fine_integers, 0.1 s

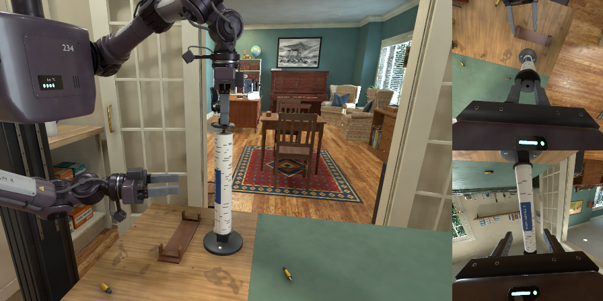R 500 -11 197, 85 52 -1, -52 85 0, 65. L 614 55 367, 0 0 -100, -34 94 0, 26. Base. Camera 842 -543 473, -34 90 -29, 94 35 1
49987,-1130,19703,-4300,15373,4282,6463,61395,5545,36728,5480,-30911,-31,2650,0,0,0

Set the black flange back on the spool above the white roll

49991,-1156,19704,-4313,15377,4275,6463,61317,5647,36601,6281,-30750,-48,0,9,0,1
